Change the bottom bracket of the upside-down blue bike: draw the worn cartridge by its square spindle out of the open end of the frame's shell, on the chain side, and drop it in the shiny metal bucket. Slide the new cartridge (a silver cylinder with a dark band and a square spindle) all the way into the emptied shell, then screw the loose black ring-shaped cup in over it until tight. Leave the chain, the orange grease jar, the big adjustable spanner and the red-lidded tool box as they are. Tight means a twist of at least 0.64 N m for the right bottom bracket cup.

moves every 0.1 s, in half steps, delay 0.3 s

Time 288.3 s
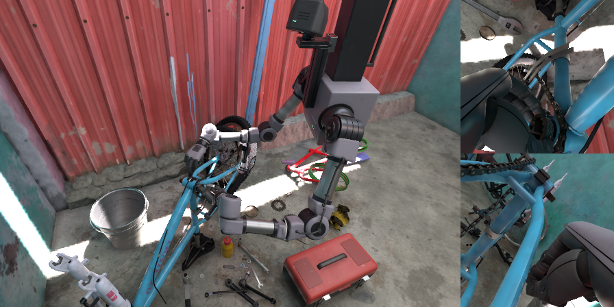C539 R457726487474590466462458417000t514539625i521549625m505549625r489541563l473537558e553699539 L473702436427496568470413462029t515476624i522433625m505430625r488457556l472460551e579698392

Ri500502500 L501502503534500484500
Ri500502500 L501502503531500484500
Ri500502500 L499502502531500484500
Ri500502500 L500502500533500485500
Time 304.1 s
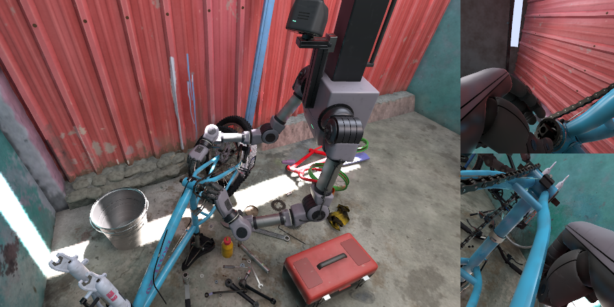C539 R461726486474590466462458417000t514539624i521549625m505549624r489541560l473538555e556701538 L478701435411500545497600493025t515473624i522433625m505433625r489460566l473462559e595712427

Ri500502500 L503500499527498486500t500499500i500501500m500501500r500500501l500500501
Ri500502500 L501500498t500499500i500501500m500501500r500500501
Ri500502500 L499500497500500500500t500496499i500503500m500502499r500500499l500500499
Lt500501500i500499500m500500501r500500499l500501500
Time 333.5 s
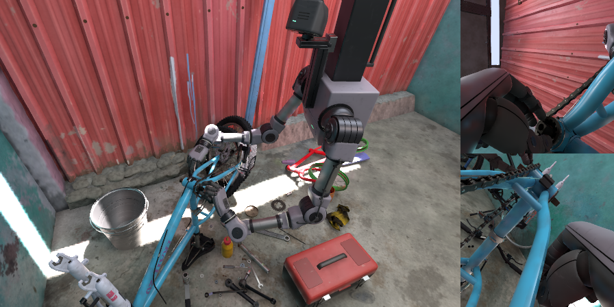C539 R461726486474590466462458417000t514539623i521549625m505549624r489541560l473538555e556701538 L476701435411500545487595473020t515471625i522435626m505436625r489460566l473463560e589711421

Ri500503500 L503500502585498459500
Ri500502500 L503500502555498473500
Ri500502500 L502500501
Ri500502500 L496500500
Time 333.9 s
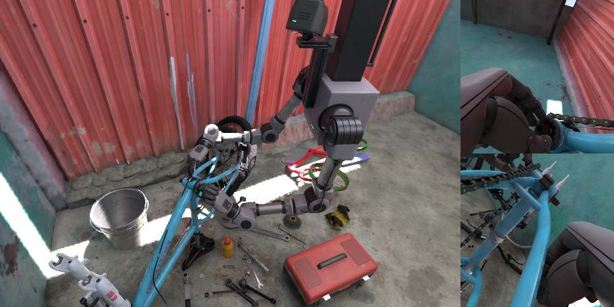C539 R461726486474590466462458417000t514539623i521549625m505549624r489541560l473538555e556701538 L476701435411500545516593533020t515471625i522435626m505436625r489460566l473463560e596712433

Ri500502500 L489498503500500500500
Ri500503500 L487498509
Ri500503500 L484500511493500503500m500499501
Ri500503500 L482500510459500519500m500499501
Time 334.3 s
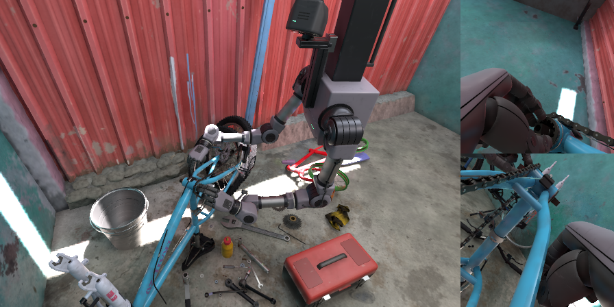C539 R461726485474590466462458417000t514539623i521548625m505549624r489541560l473538555e556701538 L475701436410500544523585547021t515472625i522435626m505436625r489460566l473463560e599712439

Ri500503500 L483498508420500537500t500500499
Ri500503500 L483498508403500545500
Ri500503500 L483500508402502547500m500498502
Ri500503500 L483500508402502547500t499499500
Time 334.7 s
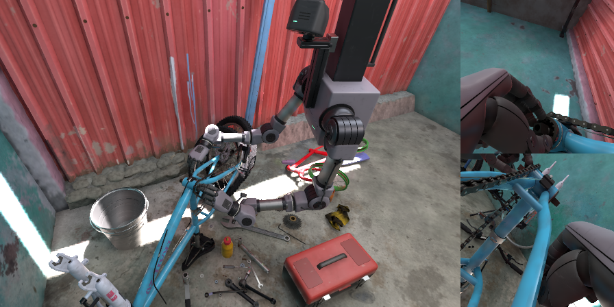C539 R461726485474590466462458417000t514539623i521549625m505549624r489541560l473538555e556700538 L475701436410500544509598519021t515471625i522435625m505436624r489460566l473463560e594712433

Ri500503500 L483500508399500548500m500497502
Ri500503500 L483500508402500547500
Ri500503500 L483500508399500548500m500496503
Ri500503500 L483500508399500548500t500499500
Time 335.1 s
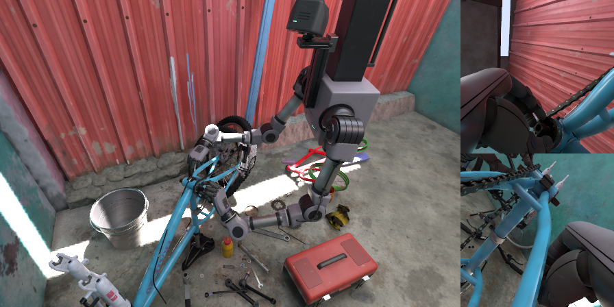C539 R461726485474590466462458418000t514539623i521549625m505549624r489541560l473538555e556700538 L475701436410499544475583450021t515472624i522435625m505437624r489460566l473463560e585709417

Ri500503500 L481500507402500547500
Ri500503500 L481500507402500547500t500498500m500495503
Ri500503500 L481500507401498549500m500495504
Ri500503500 L481500507401498549500m500494504
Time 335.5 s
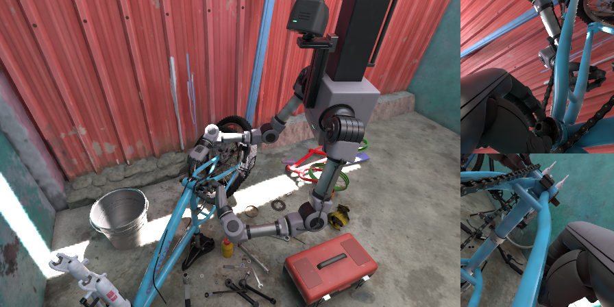C539 R461726485474590466462458418000t514539623i521549625m505549624r489541560l473538555e556700538 L475701436411500545456514412021t515472624i522435625m505437624r489460566l473463560e583704403

Ri500503500 L481498507401500549500
Ri500503500 L481498504402500547500i500499500m500493504
Ri500503500 L481498504400498550500m500492504
Ri500503500 L481498507402500552500t501497499i500499500
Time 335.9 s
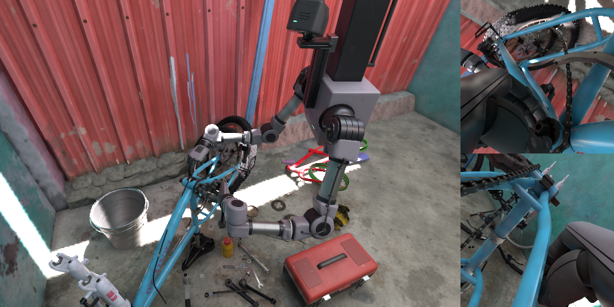C539 R461726485474590466462458418000t514539623i521549625m505549624r489541560l473538555e556700538 L475702436411500545465438430020t514472625i522436625m505437624r489460566l473463560e585701394

Ri500503500 L481496507403500550500
Ri500503500 L481496507401498549500m500491505
Ri500503500 L481494507407498546500
Ri500503500 L481494507443500530500t501496500m500490505
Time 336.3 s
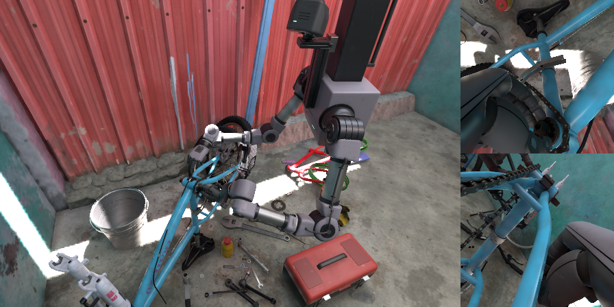C539 R461726485474590466462458418000t514539623i521549625m505549624r489541560l473538555e556700538 L475702436411500545497400494021t515472624i522435625m505437624r489460566l473463560e589701394

Ri500502500 L481494507481500512500t500496500
Ri500502500 Lm500489505
Ri500502500 Lm500489505
L484496507
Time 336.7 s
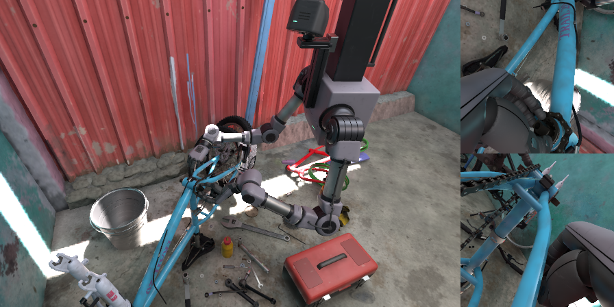C539 R461726486474591466462458418000t514539623i521549625m505549624r489541560l473538555e556700538 L475702436411501545517409537021t516471624i522435625m505437624r489460566l473463560e593705401

L492496502m500489505
L502496497
L502498497515498495500i500501500m500489505
Ri500502500 L499500497534498484500t500501500m500492503
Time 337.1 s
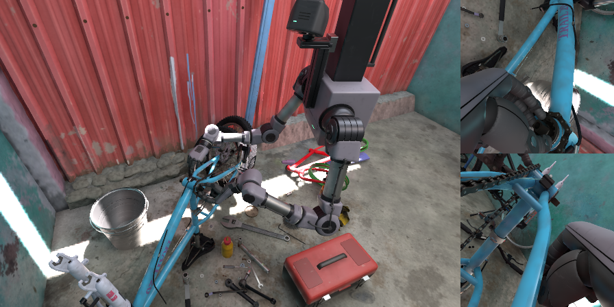C539 R461726486474590466462458417000t514539623i521549625m505549624r489541560l473538555e556700538 L475702436411501545517409537020t515470625i522434625m505436625r489460566l473463560e594705401

L498500499559500471500t500502500m500504498
L501500498581500461500m500508496
L501500498590500458500t500502500m500508496
L503500499593500454500m500505498
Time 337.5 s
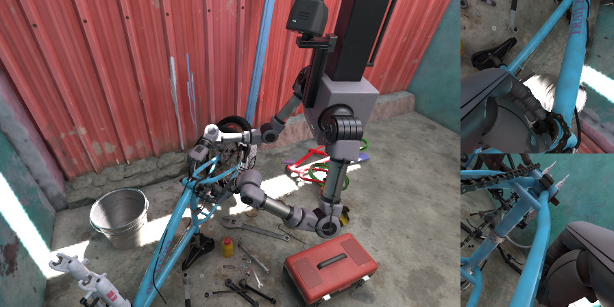C539 R461726486474590466462458417000t514539623i521549625m505549624r489541560l473538555e556701538 L475701436410500544509402519024t515469624i522435625m505425630r489460566l473463560e593703397

Ri500503500 L500500500593502454500
Ri500503500 L500500500594502455500
Ri500503500 L501500498594500455500
Ri500503500 L501502498593498454500
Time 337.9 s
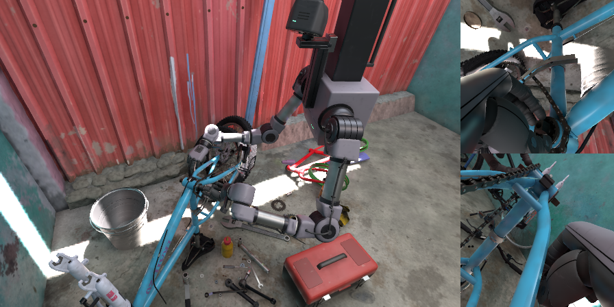C539 R461726486474590466462458417000t514539623i521549625m505549624r489541560l473538555e556701538 L476701436410501544473420447021t515471624i522435625m505435626r489460566l473463560e587699391

Ri500503500 L502502501591498456500
Ri500503500 L501502503594500455500
Ri500503500 L502502501591500456500
Ri500503500 L502502501594498455500
